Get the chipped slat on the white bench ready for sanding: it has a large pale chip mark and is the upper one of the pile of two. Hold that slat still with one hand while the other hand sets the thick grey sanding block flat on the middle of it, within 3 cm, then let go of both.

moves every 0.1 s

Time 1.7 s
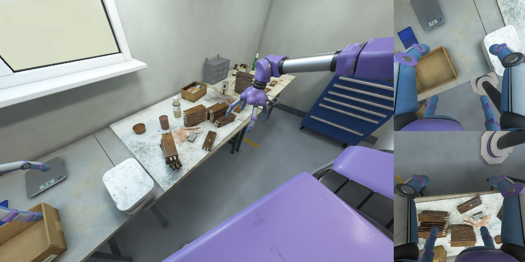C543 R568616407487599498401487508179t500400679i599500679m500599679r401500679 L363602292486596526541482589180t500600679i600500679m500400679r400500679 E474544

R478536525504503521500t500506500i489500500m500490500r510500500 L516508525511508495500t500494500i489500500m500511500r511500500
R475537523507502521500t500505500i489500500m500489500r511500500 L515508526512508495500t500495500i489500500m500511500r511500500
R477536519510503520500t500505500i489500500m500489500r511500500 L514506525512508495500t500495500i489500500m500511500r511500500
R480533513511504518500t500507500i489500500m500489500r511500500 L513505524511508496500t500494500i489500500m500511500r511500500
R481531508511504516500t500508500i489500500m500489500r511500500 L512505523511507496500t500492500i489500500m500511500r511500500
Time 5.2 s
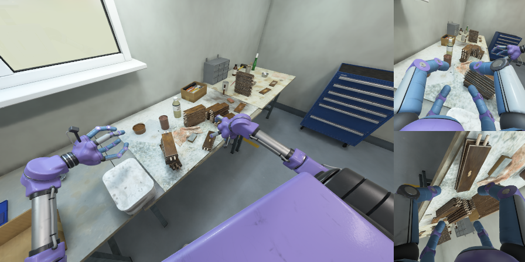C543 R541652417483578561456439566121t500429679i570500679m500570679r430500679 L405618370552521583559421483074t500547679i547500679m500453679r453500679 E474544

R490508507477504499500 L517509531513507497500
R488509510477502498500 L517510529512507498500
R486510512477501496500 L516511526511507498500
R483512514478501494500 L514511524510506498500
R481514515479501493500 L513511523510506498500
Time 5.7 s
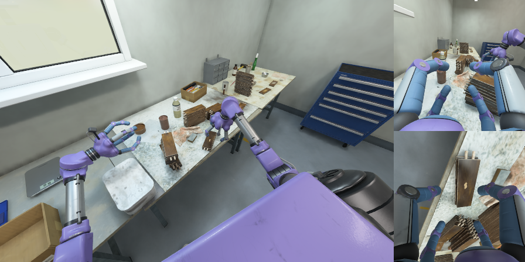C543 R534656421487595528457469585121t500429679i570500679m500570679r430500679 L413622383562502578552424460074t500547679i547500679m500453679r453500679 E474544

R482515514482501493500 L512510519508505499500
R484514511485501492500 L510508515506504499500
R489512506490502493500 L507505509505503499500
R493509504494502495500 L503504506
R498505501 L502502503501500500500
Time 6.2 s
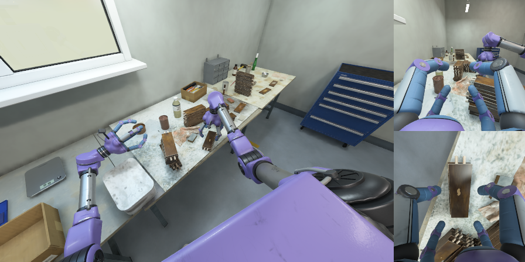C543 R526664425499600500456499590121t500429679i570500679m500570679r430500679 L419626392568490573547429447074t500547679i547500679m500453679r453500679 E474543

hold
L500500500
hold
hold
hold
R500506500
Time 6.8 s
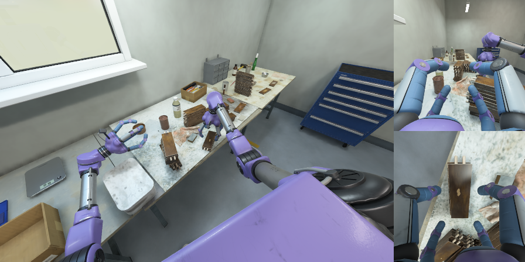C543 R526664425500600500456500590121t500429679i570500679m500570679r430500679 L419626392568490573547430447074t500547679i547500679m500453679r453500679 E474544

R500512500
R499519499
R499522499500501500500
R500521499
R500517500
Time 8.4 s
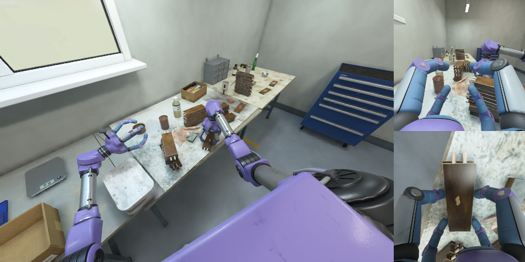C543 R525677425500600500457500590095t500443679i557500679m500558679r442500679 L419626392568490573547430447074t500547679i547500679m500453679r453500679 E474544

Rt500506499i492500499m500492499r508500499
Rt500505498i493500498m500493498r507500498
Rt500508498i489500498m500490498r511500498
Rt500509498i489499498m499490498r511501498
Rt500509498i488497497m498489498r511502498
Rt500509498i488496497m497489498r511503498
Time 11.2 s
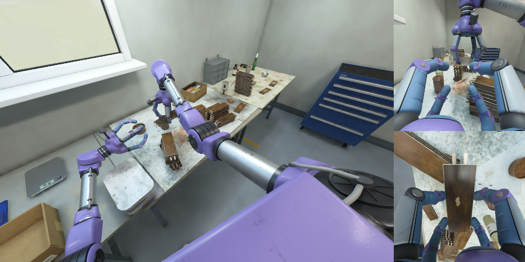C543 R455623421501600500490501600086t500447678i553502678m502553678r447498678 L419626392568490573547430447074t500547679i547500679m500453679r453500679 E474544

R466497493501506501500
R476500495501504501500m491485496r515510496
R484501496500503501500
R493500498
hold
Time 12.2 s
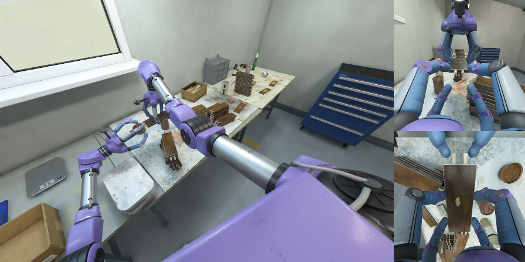C543 R444622418500600500497500600086t500447678i553502678m502553678r447499678 L420626393568490573547430447059t500539679i540500679m500460679r460500679 E474544

L510498511t500488500i488500500m500512500r512500500
L513498514t500488500i488500500m500512500r512500500
L514498515t500488500i488500500m500512500r512500500
L513498515t500488500i487500500m500513500r513500500
L511498512t500498499i497500499m500503499r503500499
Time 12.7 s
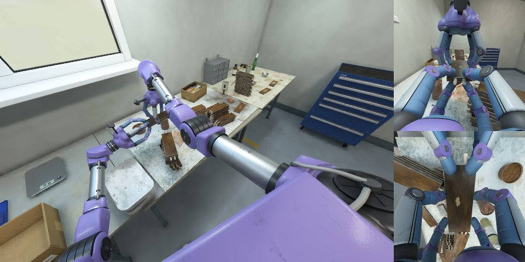C543 R444622418500600500497500600086t500447678i553502678m502553678r447499678 L426625400569490572546430446026t500522679i523500679m500477679r477500679 E474544

L510499510t500497497i495500496m500505496r505500496
L507500507t500495495i491500493m500509493r509500493
L505500505t500497497i495500496m500505496r505500496
Lt500499499i499500499m500501499r501500499
L501500501t500499500i499499500m501501500r500501500
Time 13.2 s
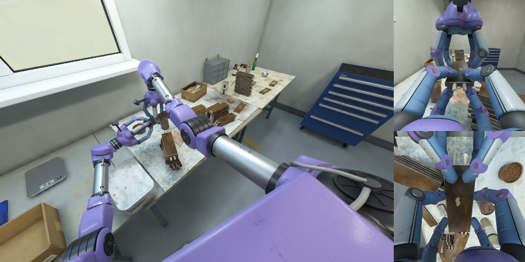C543 R444622418500600500497500600086t500447678i553502678m502553678r447499678 L429624403569490572546429446020t500521677i520501675m499481675r481499675 E474544

Lt500497499i497498499m502502499r502502499
Lt500496498i495498497m502504498r504502498
Lt500495497i493498496m502506497r506502497
Lt500494496i492498495m502507496r507502496
Lt500496498i495498498m502505498r504502498
Lt500498499i498498499m502502499r501502499
Lr501503500
Lt500497499i497498499r502503500
Rt500490501i507500501m500507501r493500501 Lt500495498i494497497m502505498r505503498
Rt500488501i508500501m500508501r492500501 Lt500494496i492497496m502507496r507503496
Rt500487502
Rt500488501i508500501m500508501r492500501 Lt500498499i498497499m503502499r502503499
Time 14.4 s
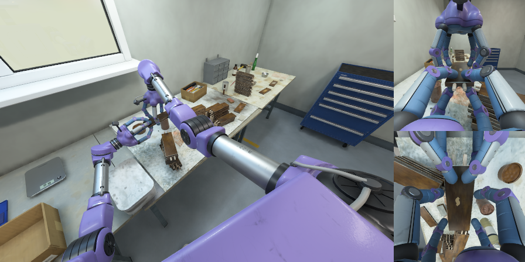C543 R443622418500600500497500600103t500436679i560502679m502559679r441499679 L429625403568490572546429446018t500520676i519501675m499482674r482499674 E474544

Rt500491499i507499500m499507500r493501500
Ri506499500m499507500r493501500
Rt500498499i506499500m499506500r494501500 Lt500497498r502504499
Ri506499500m499507500r494500500
Ri506499499r495500500 Lm504502499
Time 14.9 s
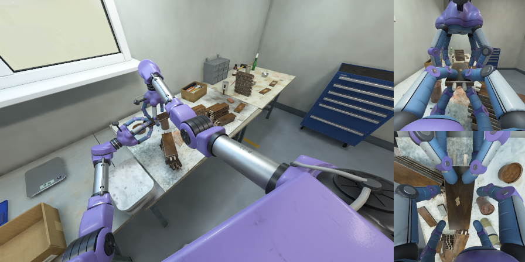C543 R444622418500600500497500600121t500428679i568501679m501568679r432500679 L429624403569490572546429446019t500520676i519501675m499481675r481499675 E474544

hold
Rr498500500
Ri501500500 Lr502505499
hold
R500498500 Lt500495497i494497497m504504498r504505498
R503489501501501502500 Lt500489494i486497492m504512493r512505493
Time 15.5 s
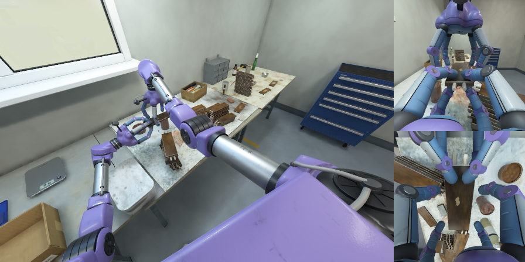C543 R444622418500600500497500600124t500428679i573500679m500572679r428500679 L429624403569490572546429446019t500520676i519501675m499481675r481500675 E474544

R508478501502503504500 Lt500488493i484497491m504515492r515505492
R515474501502506508500
R521475502503508512500 Lm504514492r515505492
R527484503504510515500 Li486495492r515505491
R530494502504511517500 Li487495492
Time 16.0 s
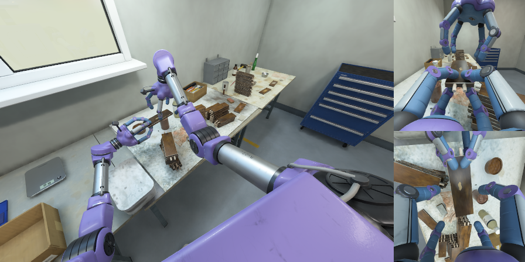C543 R453610419480598508512494599124t500428679i573500679m500572679r428500679 L429624403569490572546430446017t500519675i517502674m499483674r482499675 E474544

R534506502504511518500 Lr515506491
R537516503504512519500
R538524503504513520500
R539530503505513520500 L500501500501500499500
R538534502505512519500 Li487494492m505514492
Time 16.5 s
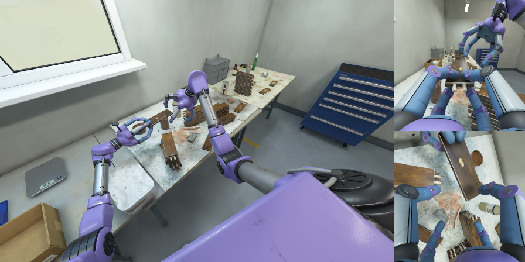C543 R472620421451584525536494593124t500428679i573500679m500572679r428500679 L429625403569489572546430446017t500519675i517502674m499483674r482499675 E474544

R537537502505511518500 L501501501502500499500
R536539503505510516500 L501501501
R535542503504509515500 L500501500501500498500
R534544503503507513500
R533545503503505509500 L500501500501500499500i487493492r515507491
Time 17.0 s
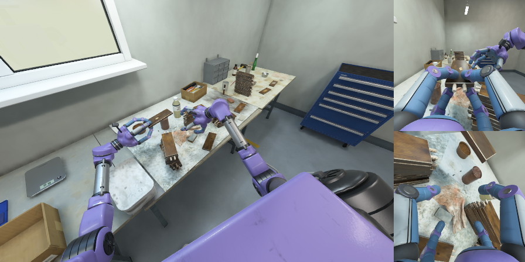C543 R488639423437568538551499586124t500428679i573500679m500572679r428500679 L429625403568487572544430445016t500519675i517502674m499483674r482499675 E474544

R529542503502503505500
R524537503 L500501500501500499500
R518529502 L500500500501500499500
R512521501
R507513500
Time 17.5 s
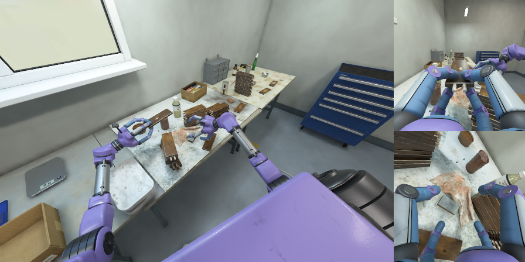C543 R499657424435564541553500585124t500428679i573500679m500572679r428500679 L429625403568485571544430444017t500519675i517502674m499483674r482500675 E474544

R503506501 Li487492492m506514491r515508490
hold
hold
hold
Rt500518500i492500500m500488500r511500500
Rr506500503
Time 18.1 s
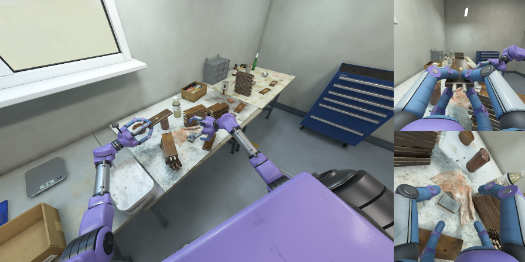C543 R500658424435564541553500585120t500431679i572500679m500570679r430500679 L429625403568485571544430444017t500519675i517501674m499483674r482500674 E474544

Rm500488500r507500502
Rm500490500r515500498 Lt499490494i488491492r515509490
Rt500501500r515500498
Rr515500497
Rr515500496
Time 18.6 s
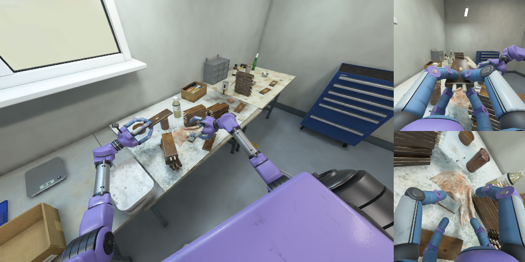C543 R500658424435564541553500585090t500445679i565500679m500555679r448500679 L429625403568485571544430444016t500518675i517501674m499482674r482500674 E474544

Rr514500496
Rr514500495
Rr514500495
Rr513500494
Rr513500494 Lt499490495i488490493m507514492r515510491
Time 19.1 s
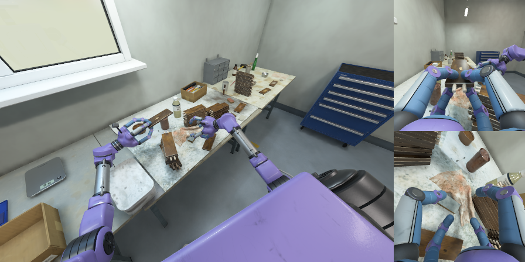C543 R500658424435564541553500585090t500445679i565500679m500555679r469500672 L429625403568485571544430444016t500518675i517501674m499482674r482500674 E474544

Rr513500493
R498504500r512500493
R496509501r512500492 L500499500500500501500
R494515502r511500492
R494519502r511500491 L500499500499500502500
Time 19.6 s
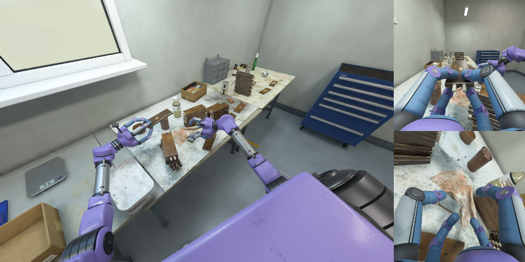C543 R499660425435565541553500585090t500445679i565500679m500555679r485500662 L429625403569486571544430444017t500518675i517501674m499482674r482500674 E474544

R494521502500501500500r511500491 L500499500499500502500
R495522502r510500491 L500498500499500502500t499490494m508515491r515511490
R496522501r510500490 L500499500499500502500
R496521501r509500490 L500498500499500502500
R498518501r509500490 L500499499499500502500
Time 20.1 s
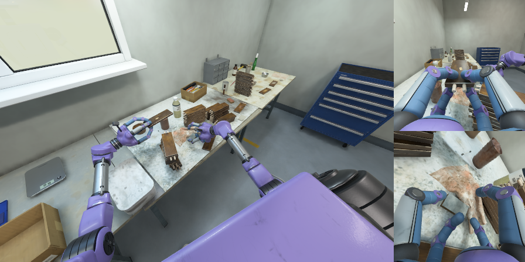C543 R496673426436564541554500584090t500445679i565500679m500555679r502500647 L429625403569491572547431445016t500518675i517501674m499482674r482500674 E474544

R499515500r508500489 L500499500499500502500
R499511500r508500489
R499507500r507500489 L500499500
R500504500r506500489 L500500500500500500500
Rr506500489
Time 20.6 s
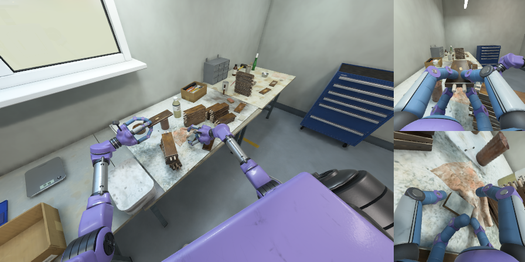C543 R495678426436565541554500584090t500445679i565500679m500555679r514500631 L429625403569493572549431446016t500518675i517501674m499482674r482500674 E474544

Rr505500489
Rr505500491 Lt499490494i488489493r516512490
Rt500508500m500492501r506500496
Rm500493501r505500495
Rt500506500m500493501r505500495
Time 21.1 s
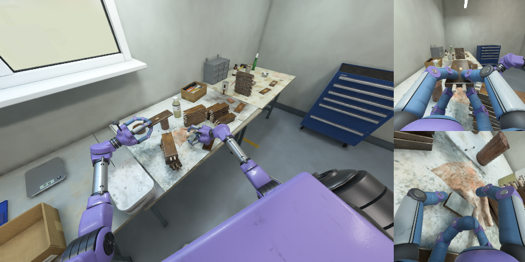C543 R495678426436565541554500584079t500451679i565500679m500550680r522500620 L429625403569493572549431446017t500518675i517501674m499482674r482500674 E474544

Rm500491500r504500493 Lt499490494m509515490
Rt500501500m500491500 Lt499490494
Rt500502500m500491500 Lt499490494
Rt500504499m500490499r501500499 Lt499490494
R500500500t500506498m500490498 Lt499490494r516513490
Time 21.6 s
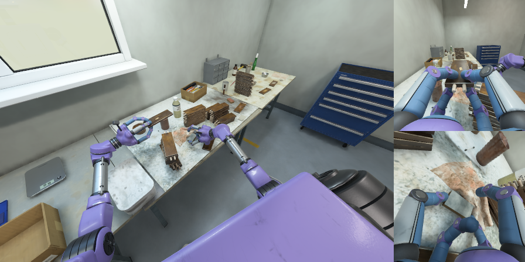C543 R495678426436564541554500584074t500451680i565500679m500545682r526500613 L429625403569493572549431446017t500518675i517501674m499482674r482500674 E474544

Rt500508497 Lt499490494i488488493
Rt500510497 Lt499490494
Lt499490494
Lt499490494
Lt499490494
R500498500 Lt499490494
R502488502500499500500 Lt499490494m510515490
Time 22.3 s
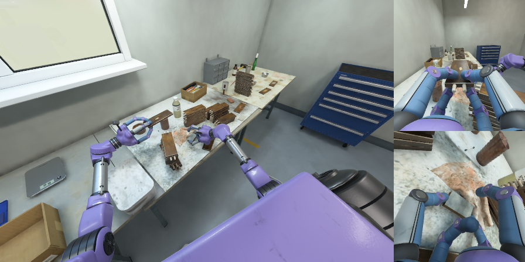C543 R495678426436564541554500584073t500452679i565500679m500545682r526500613 L429625403569493572549431446017t500518675i517500674m499482674r482500674 E474544

R505475504500498500500 Lt498490494
R505461506500495500500 Lt498490494
R504452506500492500500 Lt498490494
R499444506500488500500 Lt498490494
R494442504500486500500 Lt498490494
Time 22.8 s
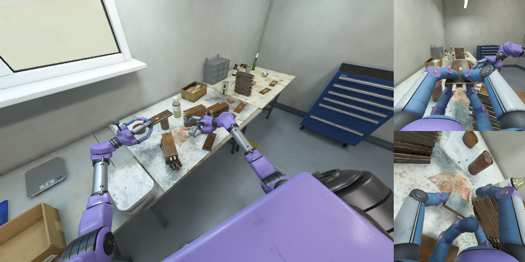C543 R497657428432564534544500590073t500452679i565500679m500546682r526500613 L429625403569493572549431446017t500518675i518500674m499482674r482500674 E474544

R488441503500484500500 Lt498490494
R482442501500483500500 Lt498490494
R476445499500483500500 Lt498490494
R470448497500483500500 Lt498490494
R465451495500483500500 Lt498490494
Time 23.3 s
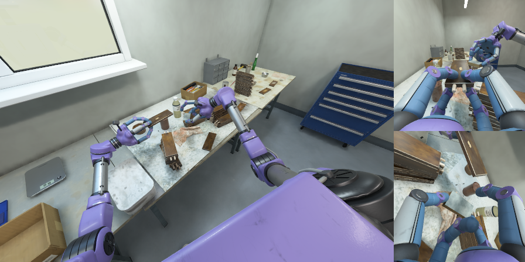C543 R486627427425564513516499599073t500452679i565500679m500546682r526500613 L429625403569493572549431446017t500518675i518500674m499482674r482500674 E474544

R460455493500485500500 Lt498490494
R455461491500490500500 Lt498490494
R452468489 Lt498490494m511515490
R450478487499499499500 Lt498490494
R451487486 Lt498490494i489487493
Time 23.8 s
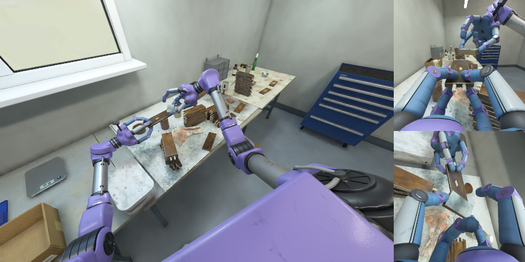C543 R462608421424565501500499600073t500453679i565500679m500546682r526500613 L429625403569493572549431446017t500518675i518501674m499482674r482500674 E474544

R457498488500500500500 Lt498490494
R466507490 Lt498490494
R477510493 Lt498490494
R486509495 Lt498490494
R494505497 Lt498490494
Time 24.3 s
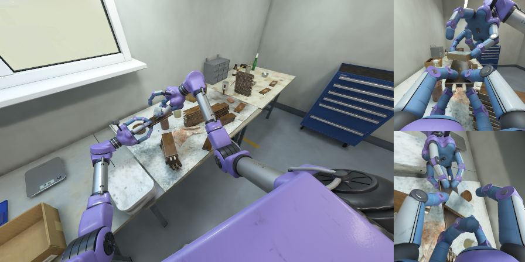C543 R446611417424565501500499600073t500452679i565500679m500546682r526500613 L429625403569493572549431446017t500518675i518500674m499482674r482500674 E474544

R498502499 Lt498490494
Lt498490494m511516490
Lt498490494
R500501500 Lt498490494
R500503500 Lt498490494
R500506500 Lt498490494
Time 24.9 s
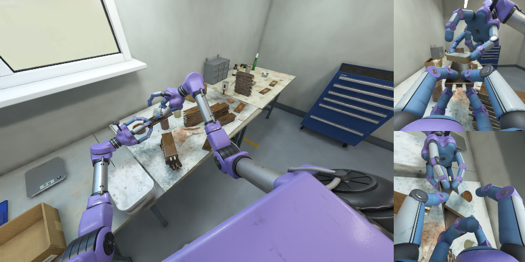C543 R445612416424565501500499600073t500452679i565500679m500546682r526500613 L429625403569493572549431446017t500518675i518500674m499482674r482500674 E474544

R500509500 Lt498490494r516513489
R500511500500500499500 Lt498490494
R500511500 Lt498490494m512516490
R500509500 Lt498490494
R500506500 Lt498490494
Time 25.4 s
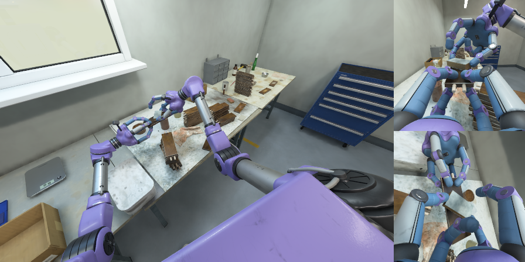C543 R445617416425566501500499600073t500452679i565500679m500546682r526500613 L429625403569493572549431446017t500518675i518500674m499482674r482500674 E474544

R500503500 Lt498490494
R500502500 Lt498490494
Lt498490494
L500499500t498490494
Lt498490494
Rt500490500m500506500 Lt498490494
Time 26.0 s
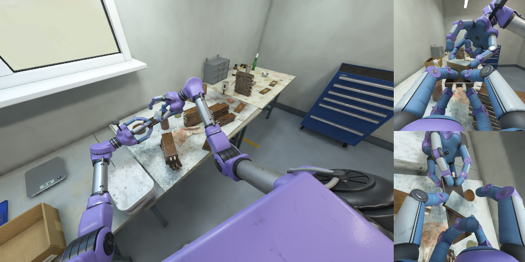C543 R445618416424566501501499600073t500452679i565500679m501546682r526500613 L429625403569493572549431447017t500518675i518500675m499482674r482500674 E474544

Rt500485499m500510500 Lt498490494
Rt500485499 Lt498490494
Rt500493500m500507499 Lt498490494
Rt500503500m499502498 Lt498490494m512516489
Rt500507501 Lt498490494
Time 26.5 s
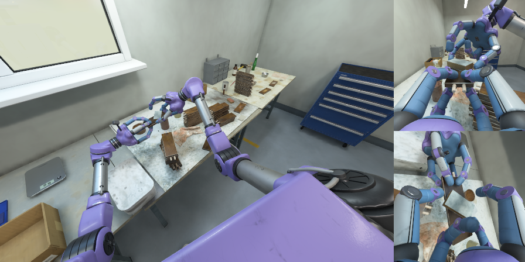C543 R445618416425566501501499600097t500439678i565500679m501555681r526500613 L429625403569493572549431446017t500518675i518500674m499482674r482500674 E474544

Rm499499498 Lt498490494
Rm500500499 Lt498490494
Rm500500499 Lt498490494
Rt500501500 Lt498490494m513516489
Lt498490494
Lt498490494
Lt498490494
R500498500 Lt498490494
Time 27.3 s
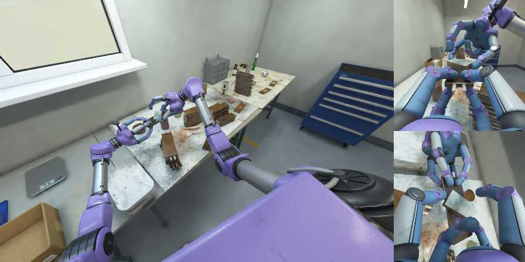C543 R445618416425566501501499600089t500445679i565500679m500554679r526500613 L429625403569493572549431446017t500518675i518500675m500482674r482500674 E474544

R499489500500500498500 Lt498490494
R499478500500500494500 Lt498490494
R497468500500499488500 Lt498490494
R495466500500499482500 Lt498490494
R494472500500500478500 Lt498490494
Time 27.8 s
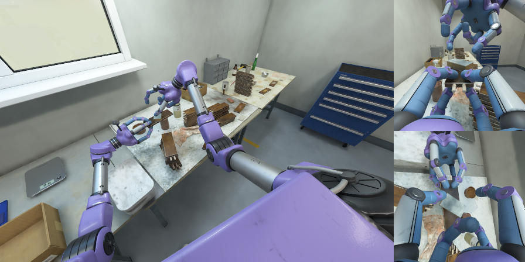C543 R444605416439579500499499600089t500445679i565500679m500554679r526500613 L429625403569493572549431446017t500518675i518500675m500482674r482500674 E474544

R494482499500500476500 Lt498490494
R494492500500500475500 Lt498490494
R494499500500500474500 Lt498490494
R494505500501500475500 Lt498490494
R494508500501500477500 Lt498490494
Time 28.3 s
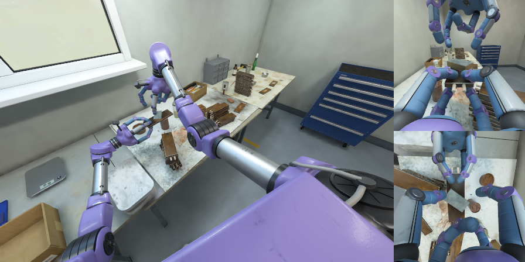C543 R443604417479598500499499600089t500445679i565500679m500554679r526500613 L429625403569493572549431446017t500518675i518500675m500482674r482500674 E474544

R495510499501500481500 Lt498490494
R496510499501500484500 Lt498490494
R497510499500500488500 Lt498490494
R498507500500500493500 Lt498490494
R500504500501500497500 Lt498490494
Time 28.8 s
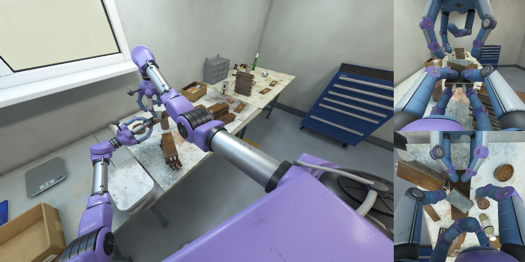C543 R442608416501600500499500600089t500445679i565500679m500554679r526500613 L429625403569493572549431446017t500518675i518500675m500482674r482500674 E474544

R500501500501500499500 Lt498490494
Lt498490494
Lt498490495
Rt500497500i493500500m500503500r487500525 Lt498490495
Rt500485500i505500500m500515500r441500559 Lt498490494
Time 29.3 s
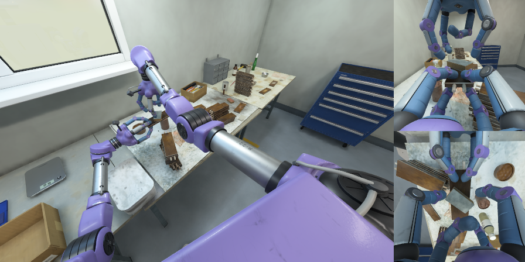C543 R442608416502600501499499600092t500444679i562500679m500556679r522500625 L429625403569493572549431446017t500518675i518500675m500482674r482500674 E474544

Rt500484500i507500500m500516500r406500562 Lt498490494i488487493
Lt498490494
Rr448500514 Lt498490494
Rr478500501 Lt498490494
Rr492500500 Lt498490494
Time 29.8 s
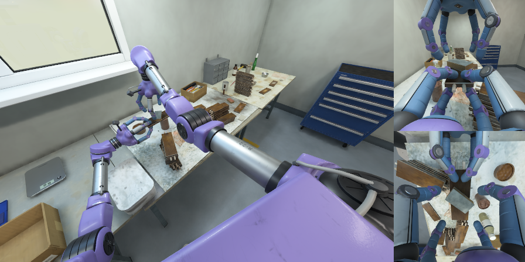C543 R442608416502600501499499600121t500429679i571500679m500570679r432500679 L429625403569493572549431446017t500518675i518500675m500482674r482499674 E474544

Lt498490494
Lt498490494
Lt498490494
Lt498490494
Lt498490494
Lt498490494
R500501500 Lt498490494
R500506500 Lt498490494
R500512500 Lt498490494
R500519500 Lt498490494
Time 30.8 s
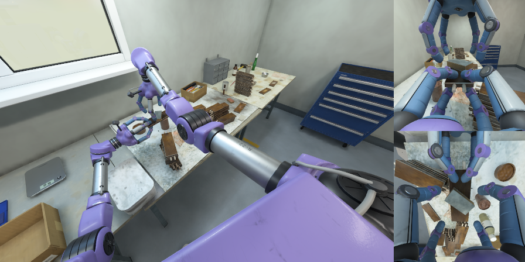C543 R442611416502600501499499600122t500429679i571500679m500570679r429500679 L429625403569493572549431446017t500518675i518500675m500482674r482499674 E474544

R499524500 Lt498490494
R499523500 Lt498490494
R500519500 Lt498490494
R500513500 Lt498490494
R500508500 Lt498490494
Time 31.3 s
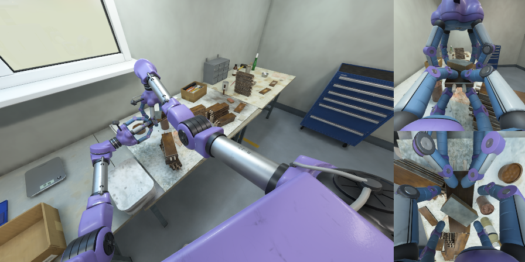C543 R442621416502600501499499600122t500429679i571500679m500570679r429500679 L429625403569493572549431446017t500518675i518500675m500482674r482499674 E474544

R500504500 Lt498490494
R500502500 Lt498490494
Lt498490494
Lt498490494
Rt500506500i494500500m500494500r506500500 Lt498490494
Rt500512500i488500500m500488500r512500500 Lt498490494
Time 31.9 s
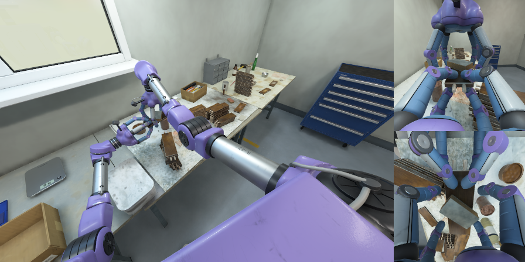C543 R442622416502600501499499600120t500430679i570500679m500570679r430500679 L429625403569493572549431446017t500518675i518500675m500482674r482499674 E474544

Rt500512500i488500500m500488500r512500500 Lt498490494
Rt500512500i488500500m500488500r512500500 Lt498490494
Rt500503499i497500499m500497499r503500499 Lt498490494
Rt500506498i491500498m500491498r509500498 Lt498490495
Rt500509497i486500496m500486496r514500496 Lt498490495
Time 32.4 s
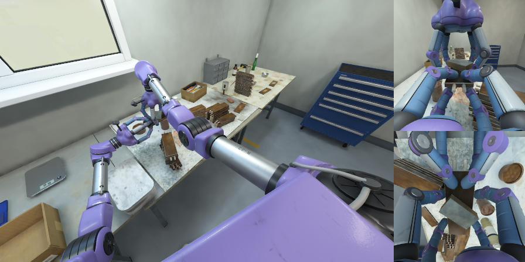C543 R442622416502600501499499600094t500443678i557500678m500557678r443500678 L429625403569493572549431446017t500518675i518500675m500482674r482500674 E474544

Rt500512497i482500496m500482496r517500496 Lt498490495
Ri485498497r515502497 Lt498490494
Ri487496497m496487497r512504497 Lt497490494
Ri488494497 Lt497490494
Rm494488497r511505497 Lt497490494
Ri488493497r511506497 Lt497490494
Lt498493496i491496495m505513492r512505493
Ri488492497m493488497r511507497 Lt499497499i497497499m504504498r504504498
Lt500501500i501500500m500499500r499500500
Ri488491497m492488497 Lt500503500i503499500m500497500r497500500
Lt500505500i505499500m501495500r495501500
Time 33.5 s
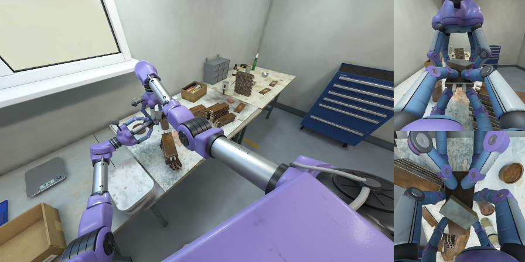C543 R442623416502600501499499600086t500446678i553503677m503552678r448497678 L429624403569493572549431446020t500520676i519501675m498480675r480499675 E474544

Ri488490497m491488497r511508497 Lt500519501i522499502m502479502r479501502
Lt500525502i527499503m502471503r472501503
Ri488489497 Lt500519502i520500503m500479503r480501503
Lt500509502m500491502
Ri488488497m490488497r511509497 Li502500501r498500501
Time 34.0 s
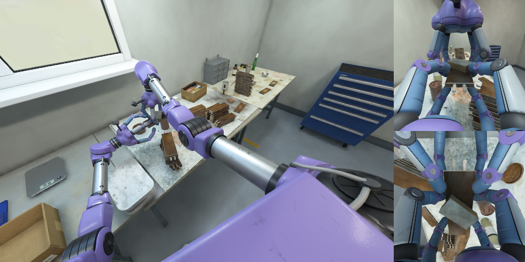C543 R442623416502600501499499600086t500446678i553502678m503552678r448497678 L429624403569493572549431446070t500545679i544500678m500456678r455500678 E474544

Lm500501501
Lr500500501
hold
Rm489489497r512510497
hold
R501498501m488489497 L499500498
R505491505 L494500493
R512484510 L489501486
R524483515500499500500 L484502477
